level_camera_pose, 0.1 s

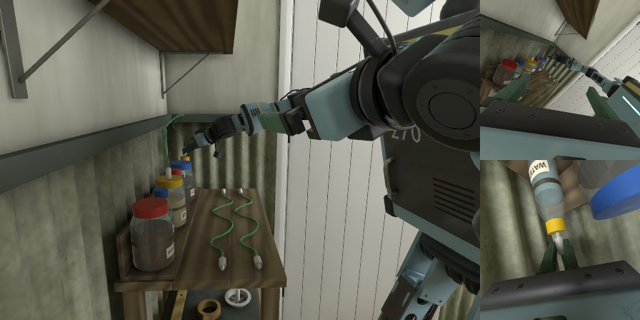R -220 207 1149, -80 49 35, -42 -3 -91, 14. L 85 1 374, -32 7 94, 84 -43 32, 110. Base. Camera 399, 0 21 98, 100 0 0
R445552537420549535458497409014 L521500343468507594584457532110 B500500500

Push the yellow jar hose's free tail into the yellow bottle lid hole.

R445554537420549535458497409000 L521500344468507594584457532110
